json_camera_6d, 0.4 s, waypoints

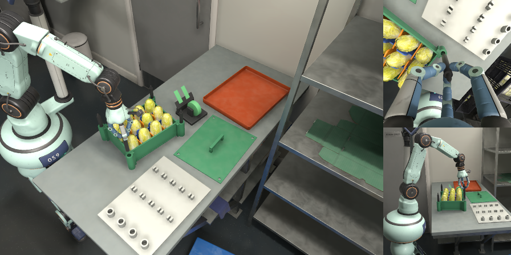R -271 32 1221, 9 76 64, -61 55 -57, 11, tips 0 -12 146, 11 7 146, -13 8 146. Base. Camera 1152, 1 -67 -74
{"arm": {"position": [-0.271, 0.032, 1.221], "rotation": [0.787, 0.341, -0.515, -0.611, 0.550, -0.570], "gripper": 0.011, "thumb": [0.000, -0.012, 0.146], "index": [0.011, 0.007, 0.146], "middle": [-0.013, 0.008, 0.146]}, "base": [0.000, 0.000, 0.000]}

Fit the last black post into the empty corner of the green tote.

{"arm": {"position": [-0.270, 0.050, 1.241], "rotation": [0.788, 0.360, -0.500, -0.611, 0.556, -0.564], "gripper": 0.000, "thumb": [0.000, 0.003, 0.138], "index": [-0.007, -0.004, 0.134], "middle": [0.008, -0.005, 0.133]}, "base": [0.000, 0.000, 0.000]}
